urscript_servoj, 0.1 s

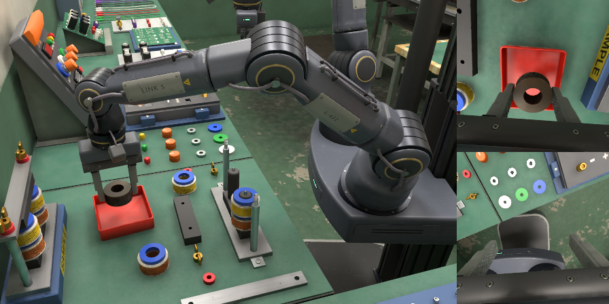R joints -26 9 7 98 -18 84 36, 360 -112 233, 0 0 -100, 0 -100 0, 110. L joints 0 50 2 56 -22 76 119, 622 241 71, 0 0 -100, 93 37 0, 55. Torso joints 396. Base. Camera 378 906 604, 2 -84 -55, -100 -2 0
servoj([-0.4504, 0.1530, 0.1150, 1.7185, -0.3133, 1.4697, 0.6284]) # right
rq_move(0) # right
servoj([0.0007, 0.8720, 0.0304, 0.9693, -0.3876, 1.3205, 2.0729]) # left
rq_move(126) # left
set_torso([0.396])
set_base([0.000, 0.000, 0.0000])

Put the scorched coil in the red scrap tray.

servoj([0.0005, 0.8730, 0.0277, 0.9804, -0.3864, 1.3095, 2.0843]) # left
rq_move(149) # left
set_base([0.000, 0.000, -0.0003])
